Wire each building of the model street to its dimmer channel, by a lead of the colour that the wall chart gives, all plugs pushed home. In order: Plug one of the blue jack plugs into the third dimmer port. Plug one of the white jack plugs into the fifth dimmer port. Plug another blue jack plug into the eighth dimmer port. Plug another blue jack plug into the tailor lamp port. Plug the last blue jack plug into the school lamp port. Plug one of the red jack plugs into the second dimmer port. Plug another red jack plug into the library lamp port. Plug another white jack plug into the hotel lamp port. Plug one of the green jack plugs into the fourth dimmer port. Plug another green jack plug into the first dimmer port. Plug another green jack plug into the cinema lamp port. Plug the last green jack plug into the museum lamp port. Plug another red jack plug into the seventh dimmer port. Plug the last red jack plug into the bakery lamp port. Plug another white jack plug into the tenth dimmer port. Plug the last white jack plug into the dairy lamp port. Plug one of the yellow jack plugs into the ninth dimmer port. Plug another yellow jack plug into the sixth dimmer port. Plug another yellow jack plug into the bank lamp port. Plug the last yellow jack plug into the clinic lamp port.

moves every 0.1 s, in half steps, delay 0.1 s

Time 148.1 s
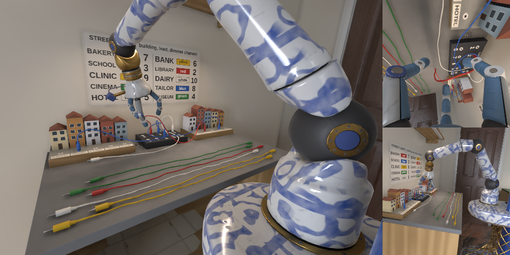C514 R461532412520592534491467594074t500455647i539522646m461522646e504452336

R509488506505502495500
R504496503
hold
hold
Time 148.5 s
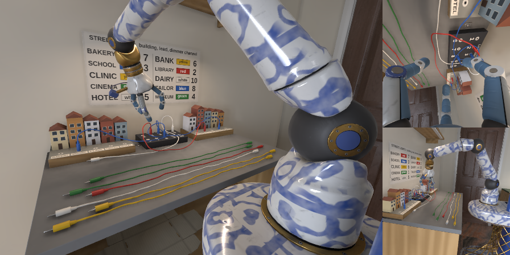C514 R463528414524590537491464593074t500455647i539522646m461522646e504452336

hold
hold
hold
hold
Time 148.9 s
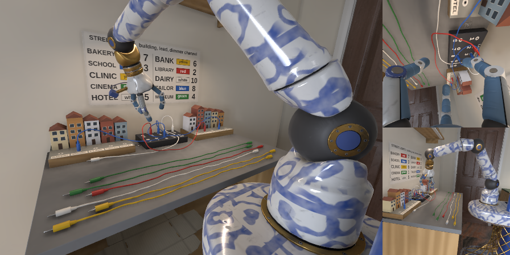C514 R463528414524590537491464593074t500455647i539522646m461522646e504452336

R491498492495498505500
R479496484492496513500
R459492470485494526500
R441488455479490537500
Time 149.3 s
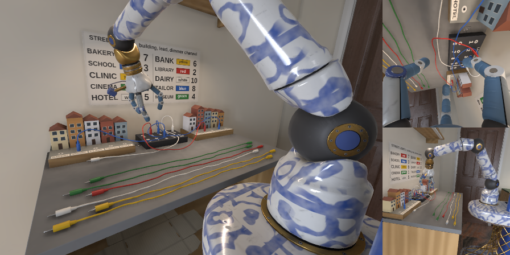C514 R461528412520592534491467594074t500455647i539522646m461522646e505451336

R429486442473486546500
R420488437470486553500
R420502439470486555500
R428522446472484556500
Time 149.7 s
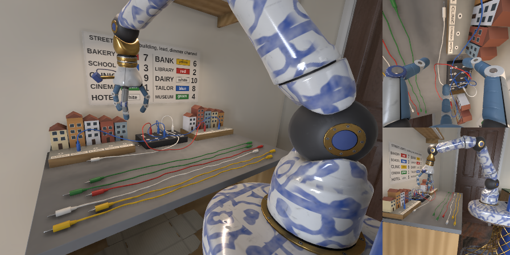C514 R443526399483597515491483598074t500455647i539522646m461522646e514446338

R450556464475486550500
R472582485480490543500
R489582496486492532500e505514550
R496564501492494523500e502516543
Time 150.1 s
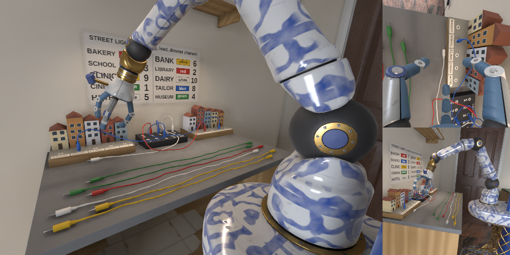C514 R432536392454589499486494599074t500455647i539522646m461522646e517446345

R498542500493498515500
R500524502
R502508500
R502502498500498502500
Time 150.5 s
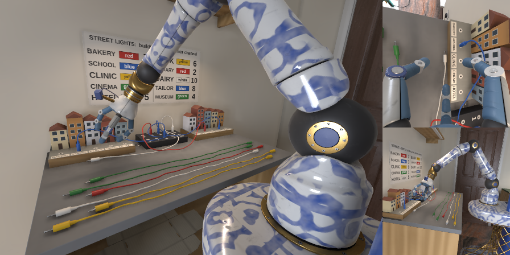C514 R431546392444583494485498599074t500455647i539522646m461522646e517449351

hold
R500500500500500500500
hold
hold
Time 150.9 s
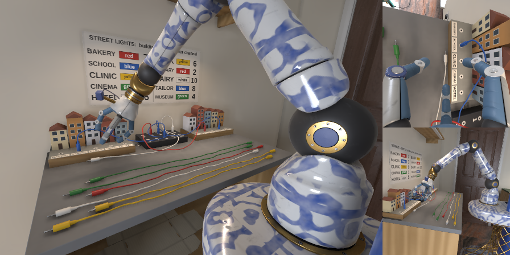C514 R432546392444583493484498599074t500455647i539522646m461522646e518449352

hold
R504506509
R507516516
R511530526
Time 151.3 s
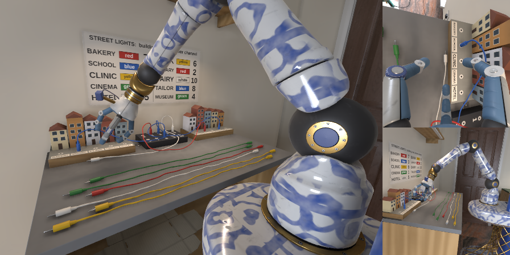C514 R432547392444583493484498599074t500455647i539522646m461522646e517449352

R515540531
R513540529502500502500
R509538518
R504536509
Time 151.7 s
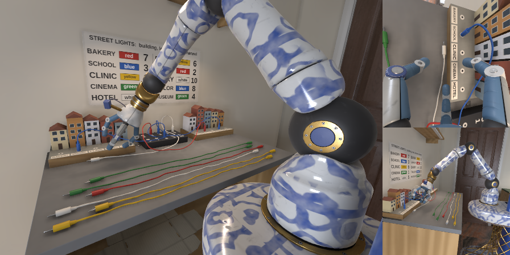C514 R434554398444582493484497599074t500455647i539522646m461522646e517453358

R500532502
R490520490
R481510480
R474502475
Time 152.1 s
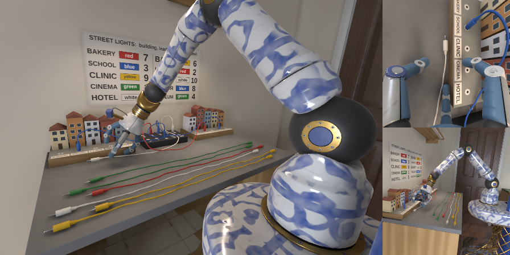C514 R434561399443582494484497599074t500455647i539522646m461522646e515456361

R472500473
R473500471
R475500469
R479500468
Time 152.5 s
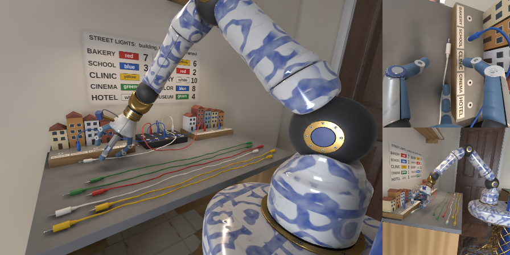C514 R428561393443582494484497599074t500455647i539522646m461522646e512456359

R482500466
R486498465
R490498464
R499498463
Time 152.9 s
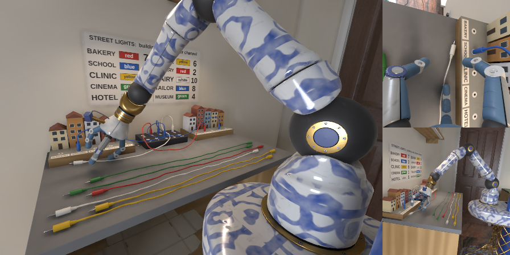C514 R424561385443582494484497599074t500455647i539522646m461523646e511455355

R504500464
R508500467
R510498469
R511498474
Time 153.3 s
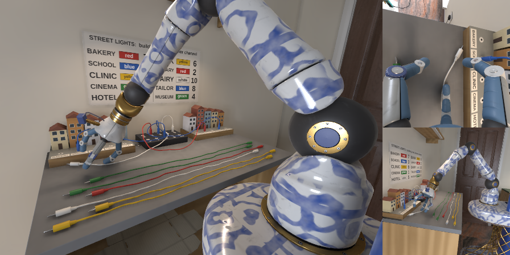C514 R425561379443582494484496599074t500455647i539522646m461522646e512453353

R508500479
R504500489
hold
hold
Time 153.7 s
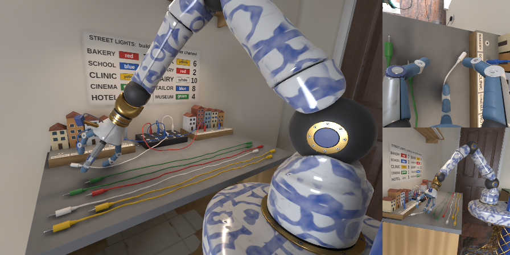C514 R427561374443582494484497599074t500455647i539522646m461522646e513451352

hold
R493490503
R483480505
R460480509498500498500
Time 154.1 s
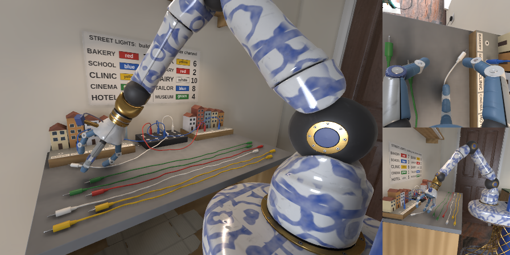C514 R426560374443582494484497599074t500455647i539522646m461522646e513451352

R437486513
R424492515
R426496513
R443506510
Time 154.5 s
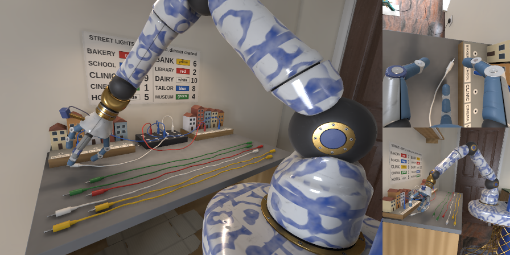C514 R412557377445583493484498599074t500455647i539522646m461522646e503458348

R463514503
R481516494
R493516484
R500510476
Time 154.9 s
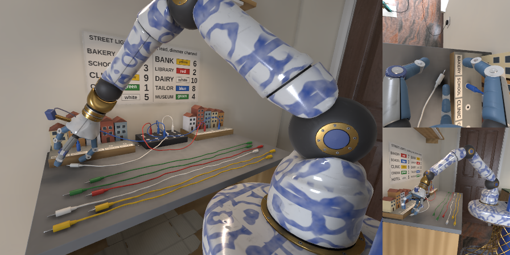C514 R405560377445583493484498599074t500455647i539522646m461522646e499462348

R505502470
R512500466
R514500466
R518500471
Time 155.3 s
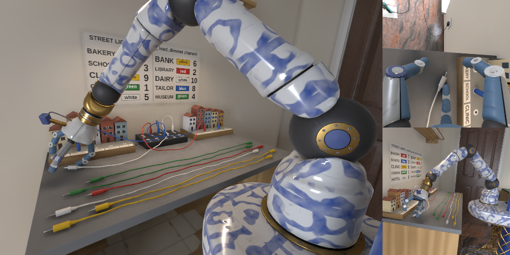C514 R406561372444583493484497599074t500455647i539522646m461522646e500460347

R519498471
R518500477500498500500
R513500482
R506500489
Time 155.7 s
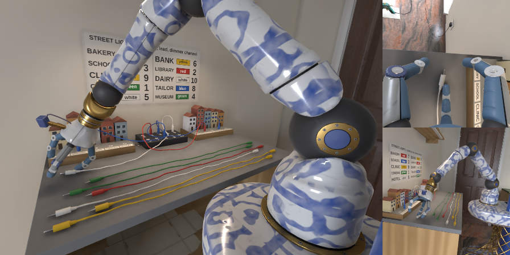C514 R410561366444583493484497599074t500455647i539522646m461522646e503456345

hold
hold
hold
hold
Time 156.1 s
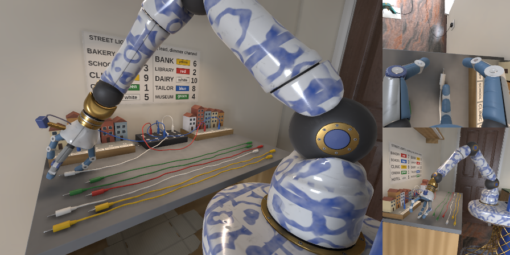C514 R411561364444583493484497599074t500455647i539522646m461522646e503456345

hold
R502492500t500505496i495497495m504498496
R502484500t500509491i490495488m509495489
R500476500t500512488i489494487m511494487
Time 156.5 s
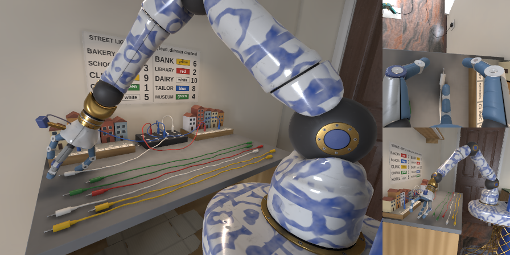C514 R411560364444583493484497599067t500458645i535520644m464521644e504455344

R500472500500502500500t500511489i491495491m510494490
R502480502496506497500t500509494i491494496m509495495
R504492503491512494500i495497499m508495499
R505502505481524491500t500503500i496497500m505497500
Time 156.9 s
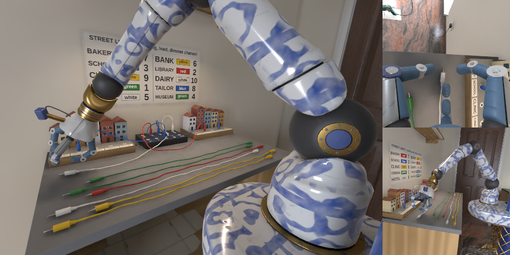C514 R411555364445583493487499599039t500472633i523513632m476514633e504454341

R507504505476534486500t500504500i497498500m503498500
R509504508471544481500t500505500
R511504508469550480500t500501498i494497497m506497497
R513506508469552478500t500502500i499500500m501500500
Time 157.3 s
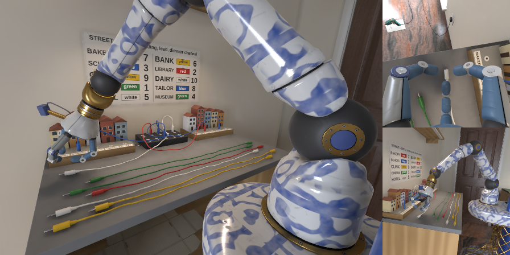C514 R413556366451587491510515598031t500476633i520511632m480511633e501455338

R512504510470554476500t500502499i497499499m503498499
R511504508472554477500t500506498i495497497m505497497e474520477
R511506508476554477500t500501500i500500501m499500500
R511504508478552478500t500499501i503502502m497502502
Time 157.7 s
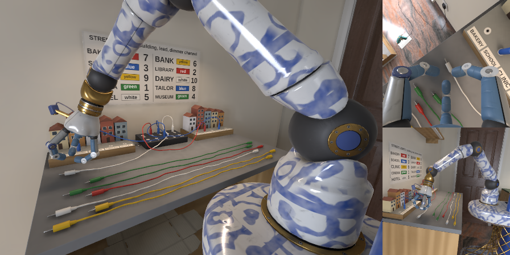C514 R416557368463592488554532578020t500480631i515509630m485508630e495459333

R511504508479548480500
R509504508485538483500
R506502503490528488500i501500500
R504502503495518493500
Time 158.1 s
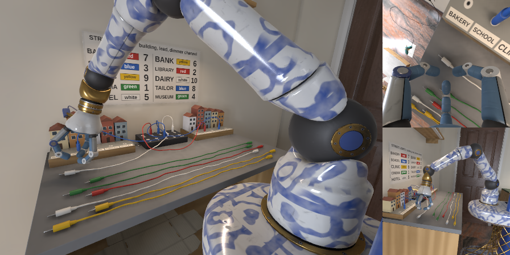C514 R418558369472595486580531552027t500478632i519511633m481511633e492463332

R502500502497510495500
R502500500
hold
hold
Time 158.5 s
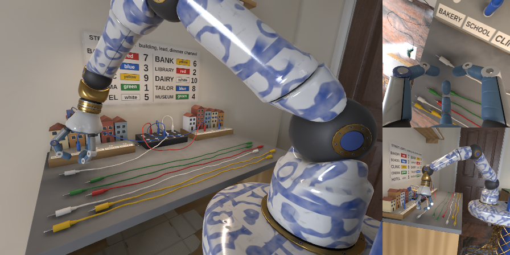C514 R419559369474596485584530546028t500478632i519511632m481511633e492463332

hold
hold
R492508499
R484520497
R478530496500502500500
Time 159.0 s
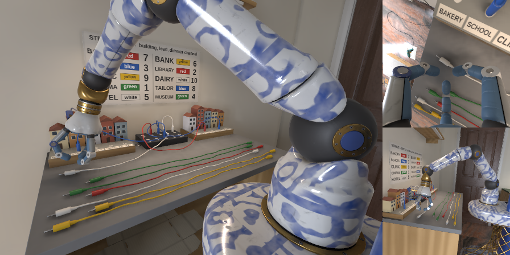C514 R417561369474596486584529546028t500478632i519511632m481511633e490465332

R478534496
R485532495
R491528496
R494518499502500500500
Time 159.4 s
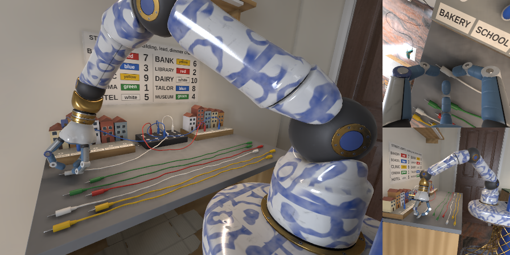C514 R414567368474596486584529545028t500478632i519511632m481511633e487469333

R498512500
hold
R502502500
hold
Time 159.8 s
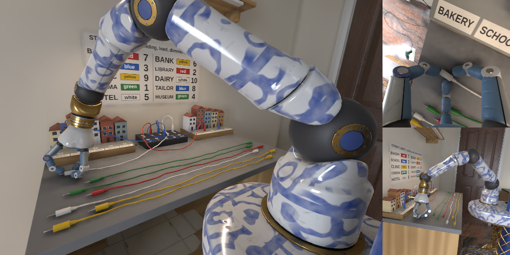C514 R413569368474596486584529545027t500478632i519511632m481510633e486471333

hold
R500502500t500503500i498499500m502499500
R500504500t500505500i496498500m504498500
R500504500500502500500t500505500m504498500
Rt500499500i496498500m504498500
Ri496498500m504498500
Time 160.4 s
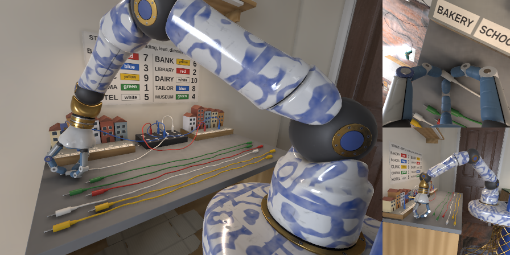C514 R413569368474596487585529545020t500482632i516509632m485508632e486471333

Ri496498500m504498500
Ri496498501m504498501
Ri500500501m500501500
R498496500t500507497i493496495m507496495
R498488500t500513493i485492487m515492487
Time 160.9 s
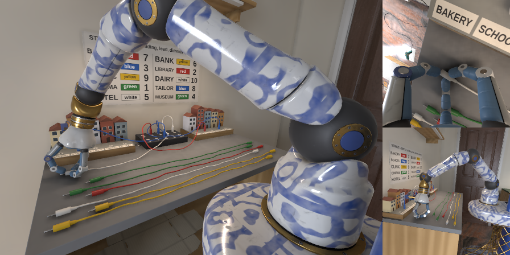C514 R413569368474596487585529545016t500479632i512507633m488506633e486471333

R500476500t500516490i480489482m520489482
R502468500
R500466500i482491485m519491484
R498468500
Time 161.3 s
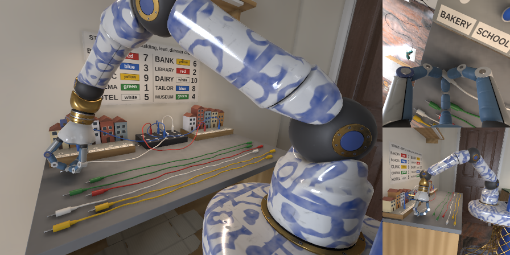C514 R413565368474596487585529545011t500483632i511505631m489505631e487469332

R500478500
R502486500
R500492500
R500496500
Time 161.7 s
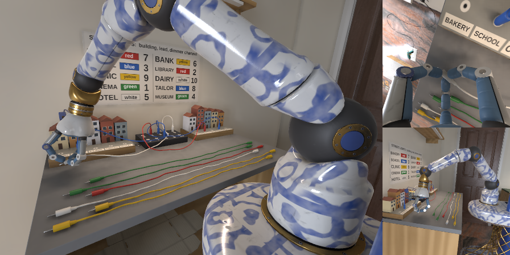C514 R413560368474596487585529545011t500483632i511505631m489505631e489467332

hold
hold
Rt500508506i485493488m515493488
Ri485493489
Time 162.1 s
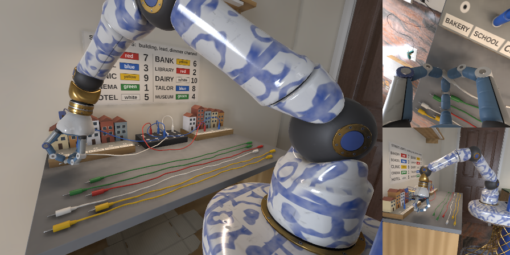C514 R413560368474596487585529545011t500484633i511505631m489505631e489467332

hold
Rt500506501i484495488m516495488
Rt500506500
Rt500507501
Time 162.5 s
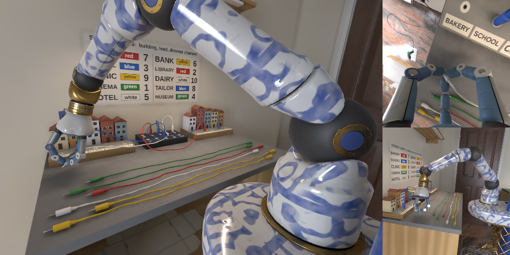C514 R413560368474596487585529545009t500487640i511504631m488504631e489467332

hold
hold
hold
hold
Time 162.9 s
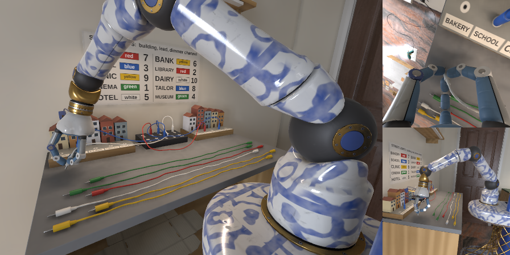C514 R413560368474596487585529545008t500489643i511503631m488504631e489467332

hold
hold
hold
hold
hold
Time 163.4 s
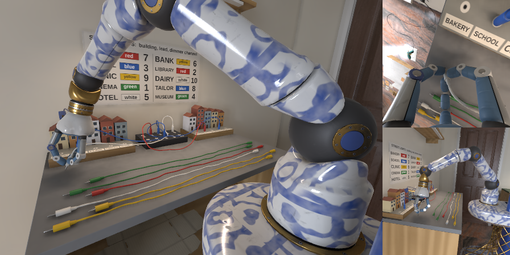C514 R413560368474596487585529545008t500489643i511503631m488504631e489467332

hold
R503488507504492501500
R507472518508484501500
R516448533512470500500
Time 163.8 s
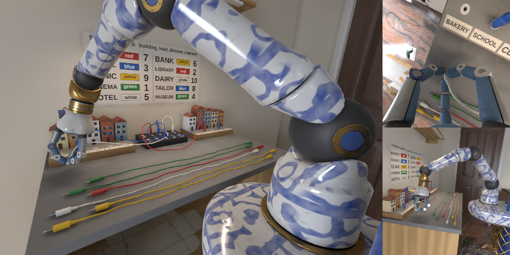C514 R414557370474596488582528550008t500489643i511503631m488504631e490466332

R522432547518456499500
R526426556522446500500
R529430562525442498500
R531442567525438496500
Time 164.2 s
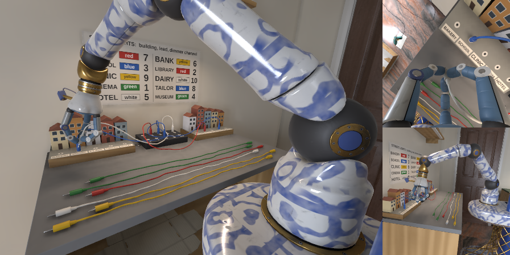C514 R418544379477597493561520576008t500489643i511503631m488504631e494462335

R531458567525438496500
R531476567523438494500
R531488565524438492500e504504521
R531496567524438492500e502504521
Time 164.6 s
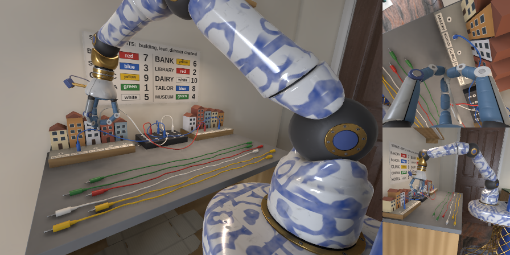C514 R426536396482598502515501599008t500489643i511503631m488504631e497460342

R531500567522438492500
R531500567522438490500
R529506564521440487500
R526528556519444487500
